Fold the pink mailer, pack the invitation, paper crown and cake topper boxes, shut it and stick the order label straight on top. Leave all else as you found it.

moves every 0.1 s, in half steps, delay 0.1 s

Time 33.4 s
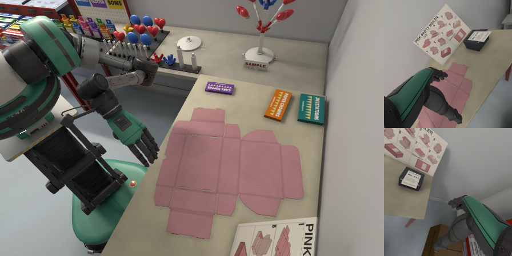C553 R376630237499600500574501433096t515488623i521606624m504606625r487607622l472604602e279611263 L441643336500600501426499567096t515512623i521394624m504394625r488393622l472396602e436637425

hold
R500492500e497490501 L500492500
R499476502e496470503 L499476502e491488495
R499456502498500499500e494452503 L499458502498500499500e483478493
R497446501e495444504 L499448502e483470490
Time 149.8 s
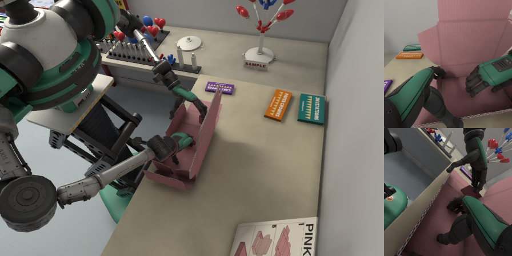C553 R466689362504600498533500594071t515505625i521590625m504591626r487591622l472592608e405606285 L474676393493582443402503517096t516520618i521388619m507387619r486384617l472390598e413628498

Rt501492499 Lt500491503i500504502m497502502l500502501
Rt501492499 Lt500491503i500504502m497502502r501505502l500501501
Rt501491499 Lt500491503i500504502m497502501r501505502l500502502
Lt499492502i500504502m498502501r501505502l500502502
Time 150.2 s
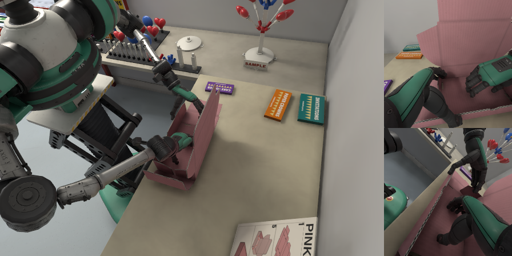C553 R466689362504600498533500594071t515504624i521591625m504591626r487591622l472592608e405606285 L474676393493582443402503517096t516513621i521393622m507391622r486388619l472393600e413627499

Lt499497501i500501501r502505502l500503502
Rm501500500 Lt499500500i500499500m498499501r502506502
Rt500492499 Lt499503499i500498500
Lt499504499i500498500l500501501
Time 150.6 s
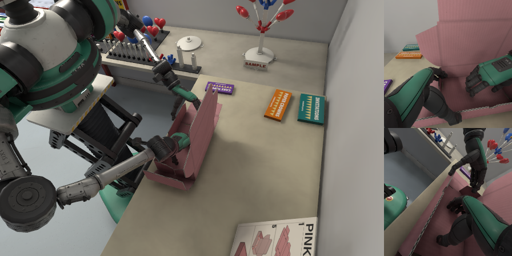C553 R466689362504600499533500594076t515500624i521591625m504592625r487591622l472592608e405606285 L474676393492582443402503517096t516511621i521394623m507393623r486390620l472396602e413627499

Lt500503499
Rt500504501i500497500m500499500 Lt500502500i500499500r501505501
Rt500511501i500495500m500497500 Lt500501500m497498500
Rt501517501i500492501m500496500 Lt500501500
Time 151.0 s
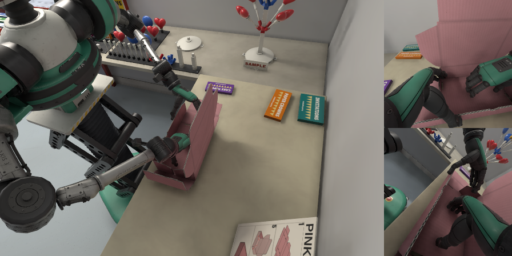C553 R466690361504600499534499594080t515497624i521592625m504592625r487591622l472592608e405606285 L474676393493582443402503517096t515517620i521392623m507393623r486391620l472397603e413627498

Rt501519501i500491501m500495500
Rt501518501 Lm498498500
Rt501514501i500493501 L504510500500500500500i500499500m498497500r502501500l500498499
Rt500509500i500495500 L504512500498500495500t500499501i500499499m498496500r502499499l500496497
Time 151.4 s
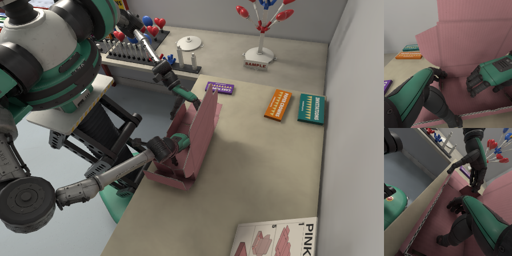C553 R466689361504600499534500594071t515503624i521591625m504588625r487591622l472592608e405606285 L474676393493582443402503517096t515518620i521392623m507393624r486392620l472397603e413628498

Rt500506500i500497500m500501500 L507514499499498493500i500499499m498496499r501497499
Rt500503500i500498500m500502500 L507512499498498495500t500498501r501497499l500496497
Rt500502500 L510510499m497497499
Rt500501500i500499500 L510508499m496498500r502500500
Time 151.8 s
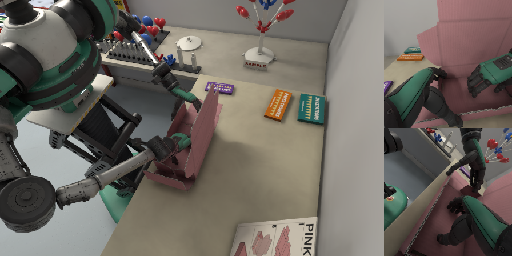C553 R466689361504600498534500594070t515505624i521590625m504589625r487591622l472592608e405606285 L475678393498582442402509517096t515517621i521390622m507390623r486388619l472395602e409629498

L509508500m496498500l500498499
Rt500500501 Lt499498501m495499500
Lr503501501l500498498
L505508498m494499500r503502501l499497498
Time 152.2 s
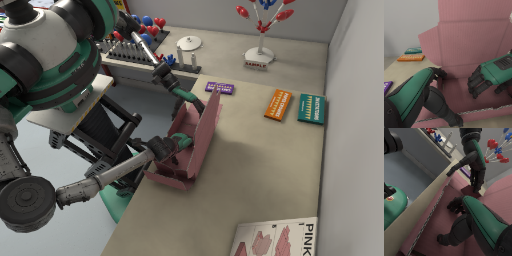C553 R466689361504600498534500594070t515505624i520590625m504589625r487591622l472592608e405606285 L475678393498582442402510517096t516518621i521390622m507389623r486387618l472394601e409629498

Rm500501500 Lm494499500
Ri501500501 Lt498497501m493499500r503503501l499498498
R497520494t500503500i501495501m500498501r500491500l500496501 Lt498496501m493500500l500498498
R497486496t501514499i500489500m500494500l500491501 Lm492500499r504503501l500499499
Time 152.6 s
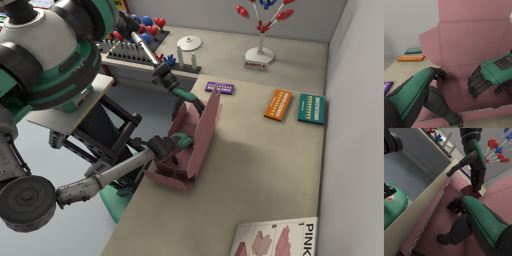C553 R466689361504600498534500594070t515505625i520590625m504590625r487589622l472591608e405606285 L475678393498582442402510517096t516517621i521390622m507389623r486387619l472394601e409629497

R499444497t502528497i500482499m500491499 Lt498496500r504504501
R505402503t503539492i500477497m500488498r500497500l500495500 Lm492499499l499498499
R503388504t502533490i500480496m500486498r500496500l500497500 Lm492499500r505504502
R500390500t498485502i500506501m500498501 Lt500501500m493498500
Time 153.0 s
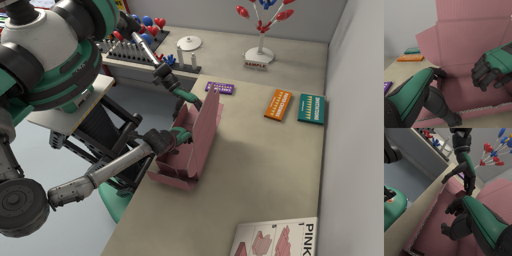C553 R466674361504600499534500594013t517542618i521565623m504576624r487581622l473583609e403599281 L476678393498582442402509517096t514514621i521390622m505390623r486387619l472393601e410629497

R498398492m500502502l500498500e488450480 Lt501498501i500502501m497500500r503508503l500503502
R494430474503500499500t498473506 Lt501494502i500504501m498502500r502507503
R497468477 Lt501491503i500505502m498502500
R498496487 Lt500495502i500503501m498500500
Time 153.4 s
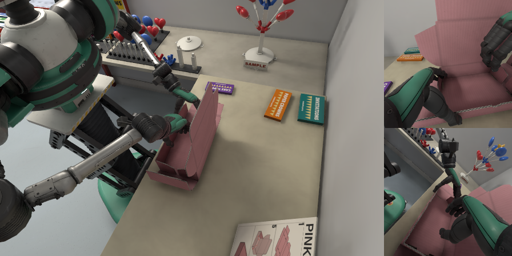C553 R465659358505600500534499594047t515516624i521578625m504578625r487579622l473581609e399592277 L476678393498582442402509517096t515512622i521394623m506392623r485389620l472396602e410629497

R500502500501500503500 Lr502506501
Lt500499500r502507501l500501501
Lt499500500i500499500
R500500500 L500500500500500500500
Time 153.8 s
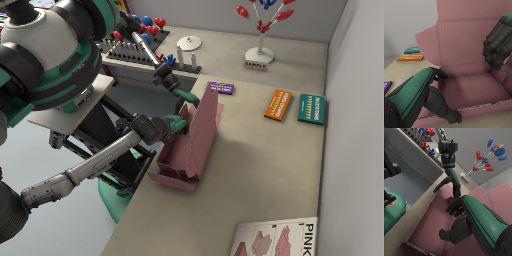C553 R465659358504600500534499594047t515515624i521578625m504578625r487579622l473581609e399592277 L476678393497582442402509517096t515511622i521395624m507392623r485390620l472397603e410629497

Lm497499500
Lt500499500r502506502
hold
hold
R494496469504500497500 Lt500501500
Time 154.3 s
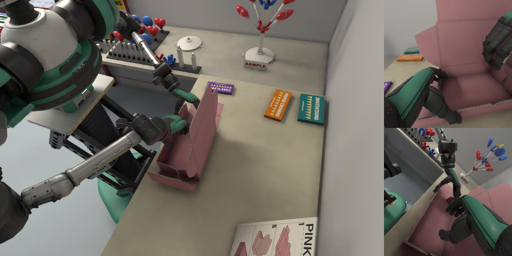C553 R465659358503600500534499594047t515515624i521578625m504578625r487579622l473581609e399592277 L476678393498582442402509517096t515512622i521394624m507392624r485391620l472397603e410629497

R489490439508500498500 Li500499500
R481490407513500498500 Lt500501500
R475492397514500499500
R473494389515500497500
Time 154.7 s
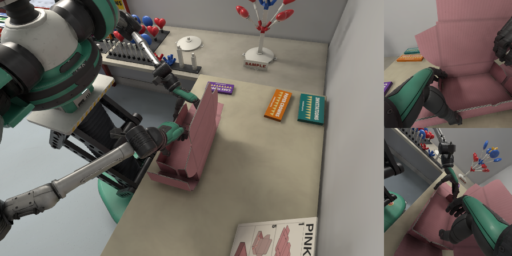C553 R463657345505600507534492594048t515515624i521578625m504578625r487579622l473581609e385593271 L476678393498582442402509517096t515514622i521393623m507393624r485391620l472397603e410629497

R470494389514500496500
R471494388513500498500 Lt500501500
R474498396514498499500
R481510427524498495500
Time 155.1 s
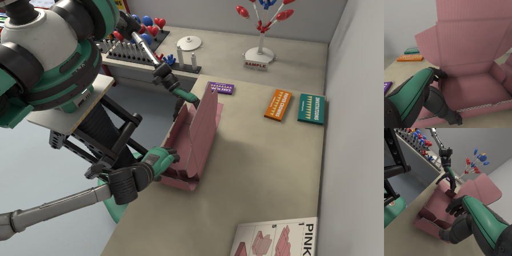C553 R457656323507598517534482592048t515515624i521578625m504578625r487579622l473581609e370592268 L476678393498582442402509517096t515515622i521393624m507393624r485391620l472397603e410629497

R489522462530498492500
R495530481532500488500 Li500499500
R497532485532500488500
R495536481524500490500
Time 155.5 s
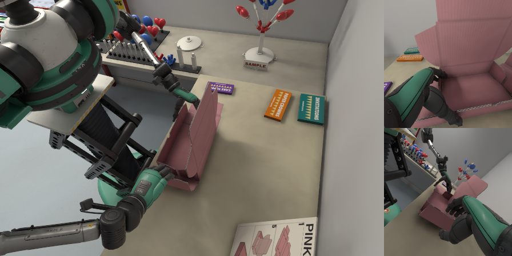C553 R455660315513592537531461587048t515515624i521578625m504578625r487579622l473581609e367597269 L476678393498582442402509517096t515516621i521392623m507393624r485391620l472397603e410629497

R493538480517500494500
R493540480513500493500
R494540483512500495500
R498536495508500498500
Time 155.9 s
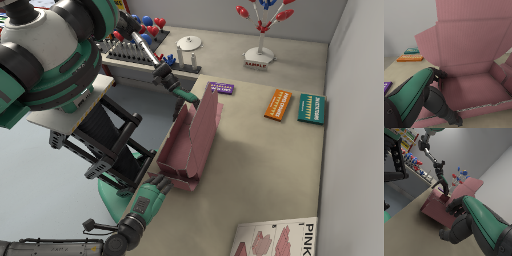C553 R454667312518586548529449581048t515515624i521578625m504578625r487579622l473581609e368602270 L476678393498582442402509517096t515516621i521392623m507393624r485391620l472397603e410629497

R502534508505500498500
R507532516505500498500
R506530517
R503520511
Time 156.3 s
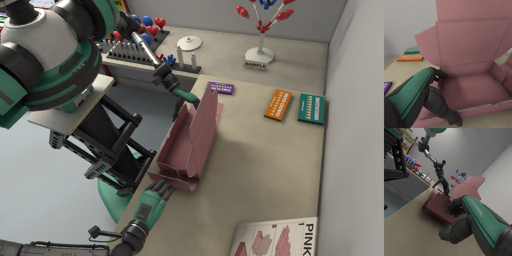C553 R454674313519583552528444578048t515515624i521578625m504578625r487579622l473581609e371606272 L476678393498582442402509517096t515516621i521392623m507393624r485391620l472397603e410629497

hold
hold
hold
R511500513501500498500
R519502527503498499500e520504505
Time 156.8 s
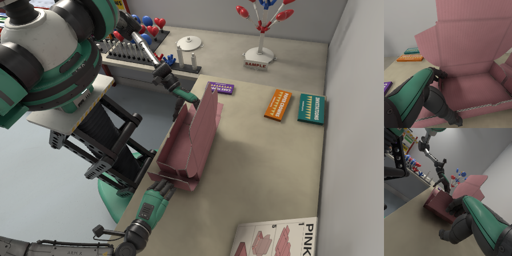C553 R454676314519583552528444578048t515515624i521578625m504578625r487579622l473581609e372607272 L476678393498582442402509517096t515516621i521392623m507393624r485391620l472397603e410629497

R525504537
R524504534500498500500
R523504536501498498500
R522504535501498498500
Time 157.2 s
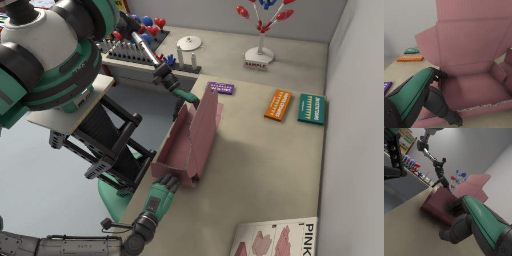C553 R459677321519582554527443578047t515515624i521578625m504578625r487579622l473581609e377609274 L476678393498582442402509517096t515516621i521392623m507393624r485391620l472397603e410629497

R521504540
R520502539i501501500
R516502541499500502500
R516504541
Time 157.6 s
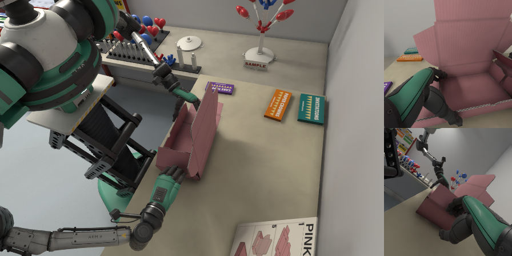C553 R463676329519582555525442578049t515515624i522581625m504578625r487579622l473581609e380610275 L476678393498582442402509517096t515516621i521392623m507392624r485391620l472397603e410629497

R515504543
R512506539i499498501
R507508529i499499501
hold
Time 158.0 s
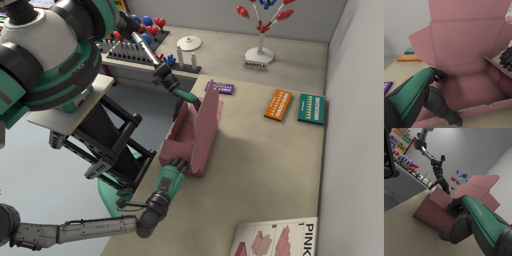C553 R466676336518581555526442577047t515515624i521577625m504577625r487579622l473581609e383611276 L476678393498582443402509517096t515516621i521392623m507389623r484393621l472397603e410629497

hold
R500508504
hold
R505502507501498498500
R511490513508496498500i500501500
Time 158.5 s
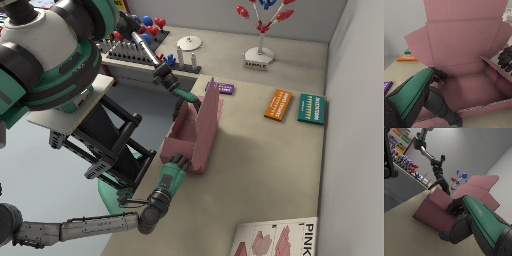C553 R466675337518581556525441577047t515515624i521576625m504577625r487579622l473581609e383612277 L476678393498582443402509517096t515517621i521392623m507388623r484394621l472397603e410629497

R516482520514494496500m500501500
R516480529516496495500i500504500
R511488534i500506500m500503500
R508500527i500504501m500501500
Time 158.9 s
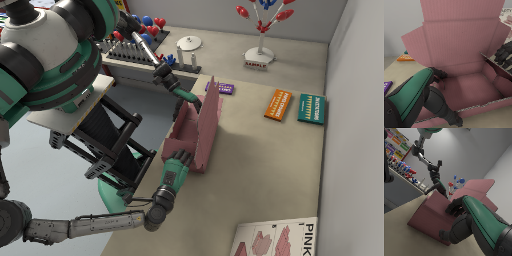C553 R469672342519575563521434572048t515515624i521578625m504578625r487579622l473581609e386615279 L476678393498582442402509517096t515517621i521392623m506388623r485395621l472397603e410629497

R505508519493500501500
R503516511484502505500i500499500
R501512507484500505500
R501508503
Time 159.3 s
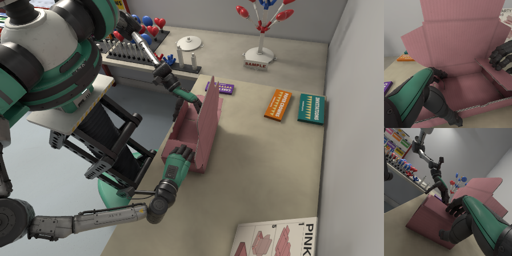C553 R470674345518580557523440577048t515515624i521579626m504578625r487579622l473581609e387614279 L476678393498582443402509517096t515516621i521392623m506388623r485395621l472397603e410629497

R500502500497500501500
hold
R500500500m500500501
hold
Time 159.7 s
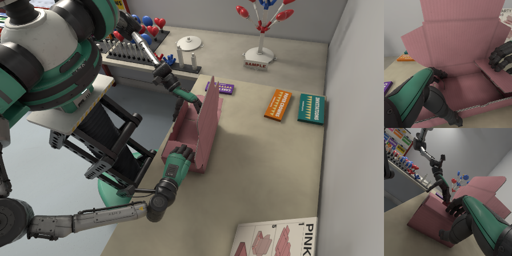C553 R470675345517581556523441577048t515515624i521578625m504579625r487579622l473581609e387613279 L476678393498582442402509517096t515516621i521392623m506388623r485395621l472397603e410629497

hold
R507506504489498503500t500506500i500494500r500494500l500494500
R512512507478496506500t500511500i500489500r500488500l500488500
R511512509475496509500t500512500i500494500r500488500l500488500
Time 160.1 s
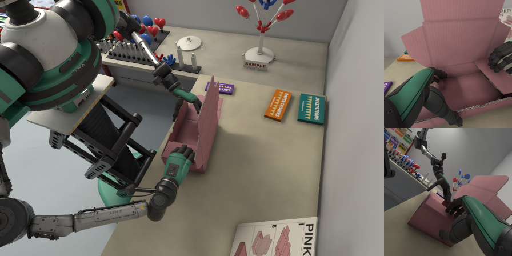C553 R471676345515585551523447581041t515520624i521574626m504579626r487573622l473575609e390612279 L476678393498582443402509517096t515516621i521392623m506388623r485395621l472397603e410629497

R506510506475498509500t500511500i500503500m500500499r500494500l500493500
R503510504475500509500t500501499i500498499m500497499r500501500l500501500
R503510504475500507500t501503499i500493499m500494499r500498499l500501500
R502512505475500507500r500498499
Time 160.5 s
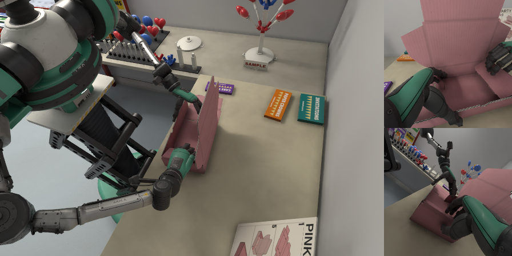C553 R471678345510593536524463590031t515528624i521571625m504576625r487569622l473570609e394606278 L476678393498582443402509517096t515516621i521392623m506388623r485395622l472397603e410629497

R502510505475500507500r500499500l500499500
R500512504475500509500
R500518504475500509500
R499522502475500509500t500503499i500496500r500499500
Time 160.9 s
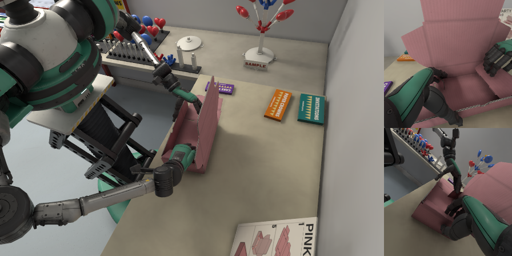C553 R472678346506598520526479594030t516527624i521571625m504573625r487569622l473569609e399600279 L476678393498582442402509517096t515516621i521392623m506388623r485395622l472397603e410629497

R497524501475500509500
R497524498483500506500
hold
hold
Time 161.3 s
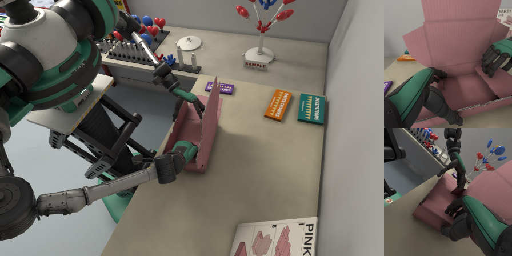C553 R472678347504599511526489596032t516525624i521572625m504573624r487569622l473569609e402596279 L476678393498582442402509517096t515516622i521392623m506388623r485395622l472397603e410629497

R495526493493500505500
R495528493
R495528493491500504500
R496530491
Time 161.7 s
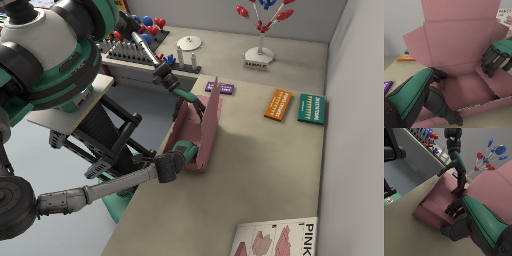C553 R472678347504599509526490596032t516525624i521572625m504574624r487569622l473569609e403595280 L476678393498582442402509517096t515516622i521392623m506388623r485395622l472397603e410629497

R496530491492500507500
R496532491492500507500
Lt500498500i500501500m498503501r503502500l500501501
Lt500500499i500499499m498501501r503494498l500498498
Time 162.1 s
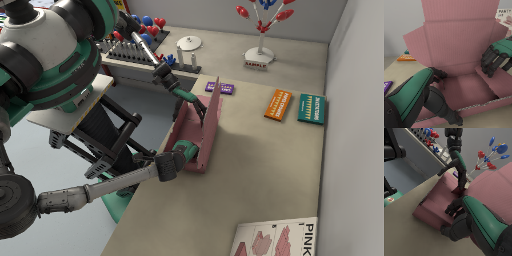C553 R472678347504600508526491596032t516525624i521572625m504574624r487569621l473569609e404595280 L475678393498582442402509517096t515515622i521392623m506388623r485396622l472397603e410629497

Ll500494496
Lt500502499i500497498r502493498
R494532490493500505500 Li500498499m497503500r503492498l499493495
Lt500501500r503492497l500498499
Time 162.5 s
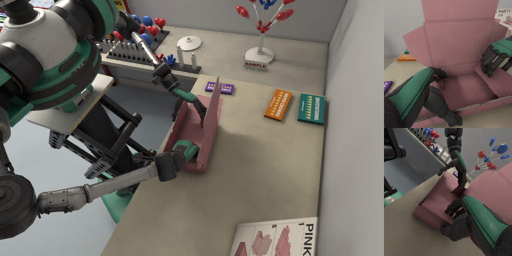C553 R472678347504600508526491596032t516525624i521572625m504574624r487569621l473569609e404595280 L475678393498582442402509517096t515516621i521390622m506387623r486394621l472394601e410629497

Lm496504500r503491497l500496497
Rr500499500 Lm496505501
R496526491495500504500t500503499i500495499r501500500l500501500 Lr504490496l500497498
R498516495496500503500t500499500i500498500m500500501r500503500l500504500 Lm495506501r504489496l500502501
R499508497497500501500t499495501i500501500r500505500l500507500 Lr505489495l500501501
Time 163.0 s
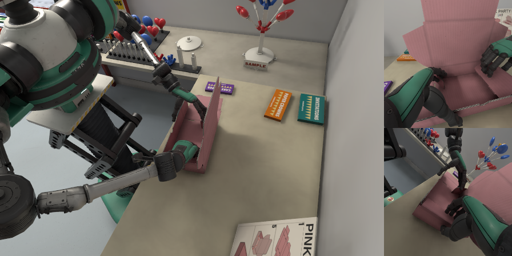C553 R472678347504600508526491596033t516525624i521573625m504574624r488570622l473570609e403595280 L475678393497582442402509517096t515516621i521390622m506387622r486393621l472392600e410629497

R500502500500500500500t499494501m500500501 Lm494506501r505488495l500499499
R502496501507500499500i500501500 Lm494507501r505488495
R503494499520498497500i500501500 Lr506489496
R504492497528498495500 Lm493508502
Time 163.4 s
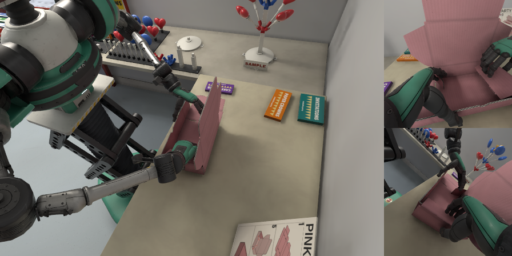C553 R472677347505599514526485595040t515519625i521574625m504574625r487574622l473576609e401597279 L476678393498582443402509517096t515516621i521390622m505388622r485386618l472391599e410629497

R502494497532500493500 Lr507494497
R500494496532500493500t500501499 Lr507497498
R500496496533500491500 Lr508499499
R501496494533500491500t500504499 Lr508500500
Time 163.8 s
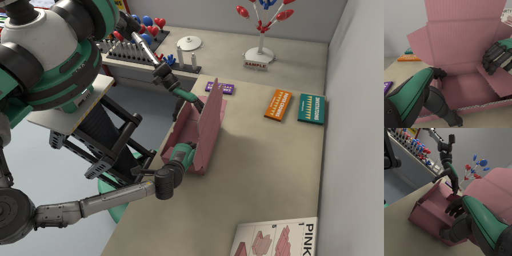C553 R473676347510593535524463590042t515517624i521574625m504574625r487574622l473576609e395606279 L476678393498582442402509516096t515516621i521390622m504390623r485383617l472391599e409629497

R500498496532500493500 Lr508502501
R499498497522500494500t500505500 Lr509503501
R500500500511500497500t500506500 Lr509504501
Lm495504501r509505501
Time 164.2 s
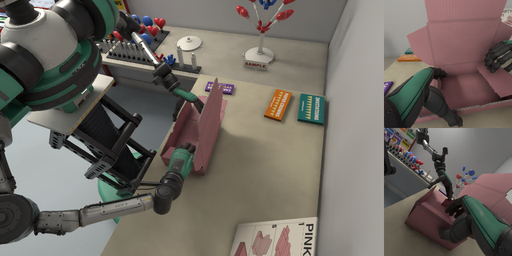C553 R473675346514586549523449583042t515517625i521574625m504574625r487574622l473576609e392611280 L476678393498582442402509516096t515516621i521390622m504391623r486383617l472391599e409629497

R502500505t500506499 Lr509506502
Rt499507499 Lr510507502
Lm495503500r510508502
Rt499507499 Lm495502500r510508502
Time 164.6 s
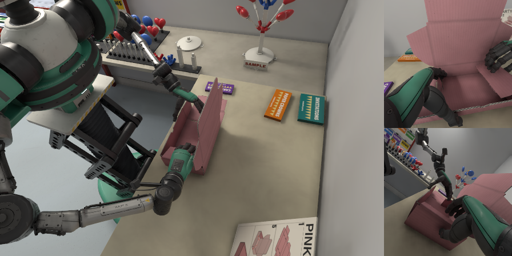C553 R473675346514586549523449583041t516518624i521574625m504574625r487574622l473576609e392611280 L476678393499582443402510516096t515516621i521390622m504391624r486384618l472391599e409629497

R500496504496500500500t499507499 Lr510509503
R499492506486506504500t499508499 Lm495501500r510510503
R500488509478508506500 Lr510511503
R502488513475508509500 Lm494500500r510511503
